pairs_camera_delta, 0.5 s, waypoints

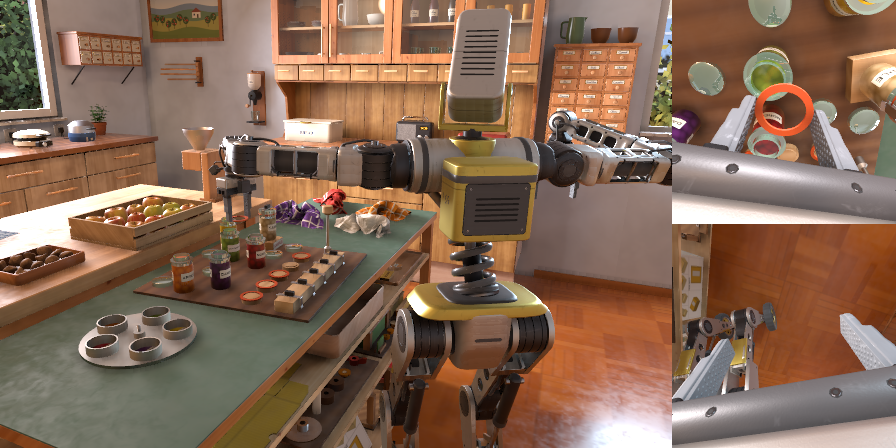R 636 -88 1500, -1 96 28, 99 -2 11, 110. L -294 -25 1548, 0 96 28, 67 -21 71, 57. Base. Camera 555, 1 -96 -28

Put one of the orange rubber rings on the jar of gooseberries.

R: position x=+0 y=+0 z=-1 | L: position x=-18 y=+3 z=+9 rotation rx=-0.1 ry=-2.9 rz=-0.2 grip=-3 | base forward=-1 left=+0 turn_left=+0.0
